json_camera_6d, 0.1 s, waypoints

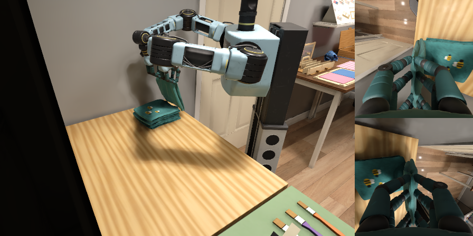R -100 -242 1266, 34 67 66, 68 -66 32, 2, tips 19 -13 130, 19 6 132, -19 5 131, -19 -14 131. L -24 -197 1188, 29 64 71, -71 64 -30, 1, tips 18 7 131, 19 -9 132, -19 -7 132, -19 10 131. Base. Camera 651, 0 -87 -50
{"right": {"position": [-0.100, -0.242, 1.266], "rotation": [-0.648, -0.341, 0.681, 0.683, -0.657, 0.321], "gripper": 0.002, "thumb": [0.019, -0.013, 0.130], "index": [0.019, 0.006, 0.132], "middle": [-0.019, 0.005, 0.131], "ring": [-0.019, -0.014, 0.131]}, "left": {"position": [-0.024, -0.197, 1.188], "rotation": [0.647, 0.418, -0.638, -0.707, 0.642, -0.297], "gripper": 0.001, "thumb": [0.018, 0.007, 0.131], "index": [0.019, -0.009, 0.132], "middle": [-0.019, -0.007, 0.132], "ring": [-0.019, 0.010, 0.131]}, "base": [0.000, 0.000, 0.000]}

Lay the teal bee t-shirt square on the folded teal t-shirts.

{"right": {"position": [-0.117, -0.218, 1.264], "rotation": [-0.647, -0.340, 0.682, 0.680, -0.661, 0.316], "gripper": 0.000, "thumb": [0.018, 0.011, 0.117], "index": [0.019, -0.030, 0.104], "middle": [-0.019, -0.030, 0.105], "ring": [-0.019, 0.021, 0.108]}, "left": {"position": [-0.041, -0.173, 1.186], "rotation": [0.646, 0.416, -0.640, -0.707, 0.642, -0.296], "gripper": 0.000, "thumb": [0.018, -0.017, 0.115], "index": [0.019, 0.028, 0.105], "middle": [-0.019, 0.029, 0.105], "ring": [-0.019, -0.026, 0.106]}, "base": [0.000, 0.000, 0.000]}
